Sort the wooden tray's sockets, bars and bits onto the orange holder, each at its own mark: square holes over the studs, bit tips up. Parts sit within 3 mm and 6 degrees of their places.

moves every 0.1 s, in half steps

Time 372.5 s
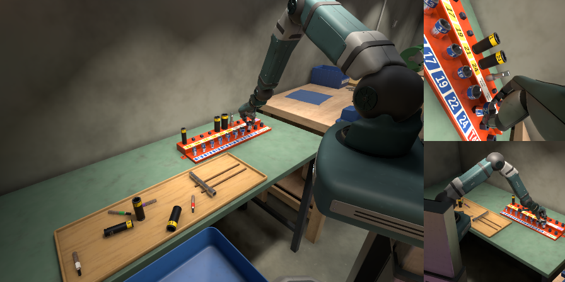C529 R543618512528591529429500571015t515526625i515568626m507545563e565494434

hold
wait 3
R500500498497504503500
R500502498495506505500
R500504500
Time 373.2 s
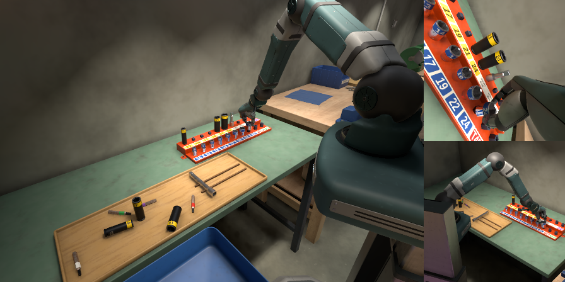C529 R543618512527593526431500572015t515526625i515568626m507545563e565494434

R500506500
R500508500
R500506500500500500500
R500504500
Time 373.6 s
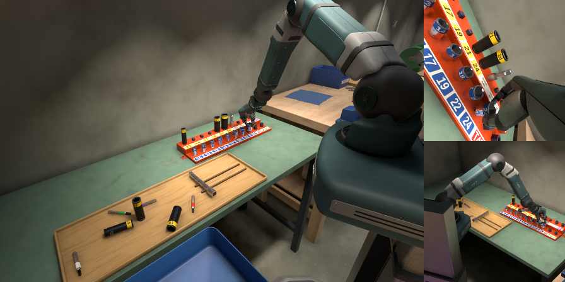C529 R543620512527593526431500573015t515526625i515568626m507545563e565495435

hold
hold
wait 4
R500498498
hold
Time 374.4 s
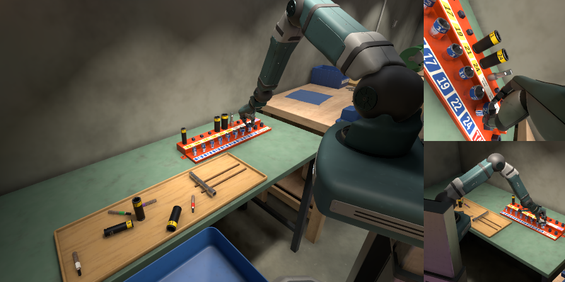C529 R543620512527593526431500573015t515526625i515568626m507545563e565496435

hold
hold
R502506500
R502512498
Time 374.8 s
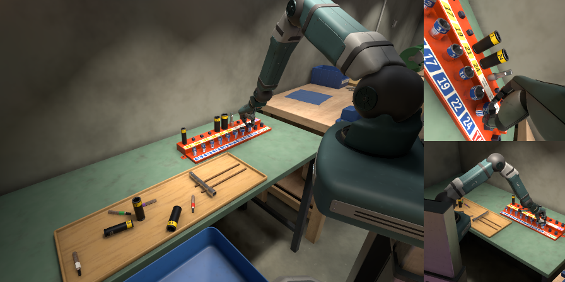C529 R543620512527593526431500573015t515526625i515568626m507545563e565496435

R502514498
R502510498
hold
hold
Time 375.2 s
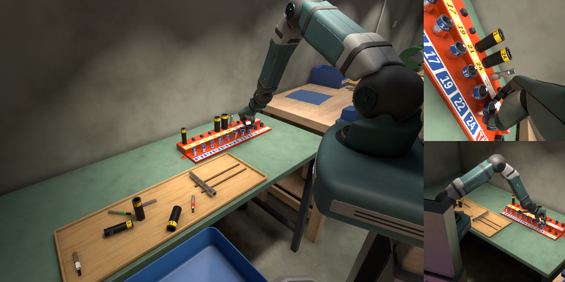C529 R543622512527593526431500573015t515527625i515568626m507545563e564497436

hold
R500502500t500505499i501494499
Rt500499500i500499500
Rt500498500i500502500
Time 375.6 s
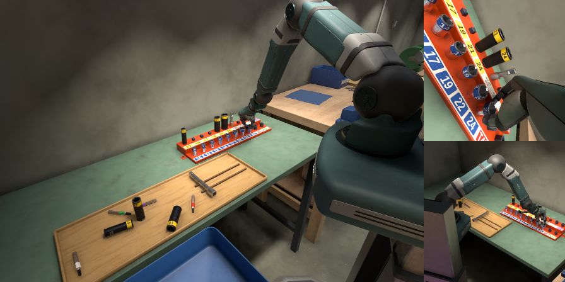C529 R543623512527593526431500573016t515526625i515569626m507545563e564497436

Rt500496500i500504500
Rt501492500i501507500m500499503
Rt501494500m500500506
Rt500497500i500502500m500500506
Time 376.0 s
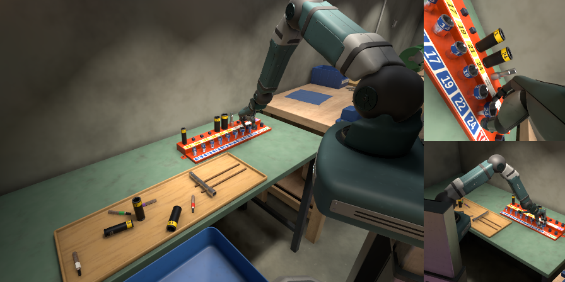C529 R543623512527593526431500573026t515519625i515576626m507544567e564498436

Rm500500506
Rm500499505
Rm500499504
R500490500
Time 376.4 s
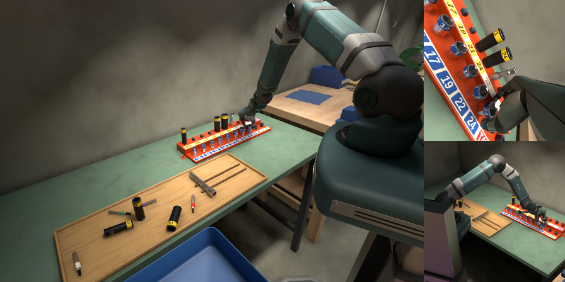C529 R543623512527593526431500573025t515519625i515575626m507543573e564497436

R500470500
R493456489
R481450471498498502500
R470456456498494502500
